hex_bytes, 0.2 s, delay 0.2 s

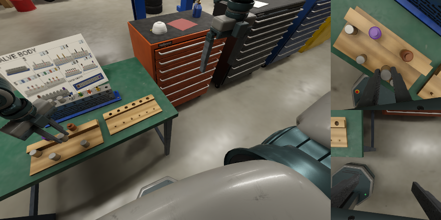R 211 295 448, 0 100 0, 92 0 39, 128. L -431 479 217, 0 100 0, 30 0 96, 25. Base. Camera 583, 0 80 60, 100 0 0

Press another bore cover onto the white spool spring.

80580180280080080000093B9ED737800800800FFF800800800
